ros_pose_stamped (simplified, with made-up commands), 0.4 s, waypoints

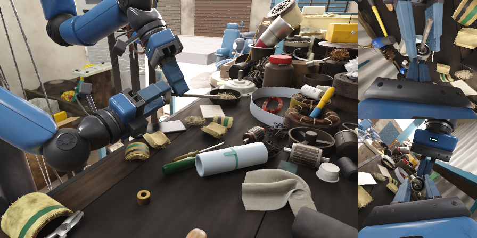R 507 145 175, 20 96 19, 45 -27 85, 38. L 536 181 182, 56 -6 -82, -66 56 -50, 6. Camera 824 -274 362, -49 76 -43, 84 54 -1
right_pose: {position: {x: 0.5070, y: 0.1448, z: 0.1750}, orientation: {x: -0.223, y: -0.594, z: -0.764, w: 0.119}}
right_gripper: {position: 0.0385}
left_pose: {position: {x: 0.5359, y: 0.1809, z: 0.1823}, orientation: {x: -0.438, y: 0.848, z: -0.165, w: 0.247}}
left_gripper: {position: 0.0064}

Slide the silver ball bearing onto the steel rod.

right_pose: {position: {x: 0.5073, y: 0.1449, z: 0.1757}, orientation: {x: -0.223, y: -0.594, z: -0.764, w: 0.118}}
right_gripper: {position: 0.0575}
left_pose: {position: {x: 0.5359, y: 0.1809, z: 0.1825}, orientation: {x: -0.438, y: 0.848, z: -0.165, w: 0.247}}
left_gripper: {position: 0.0000}
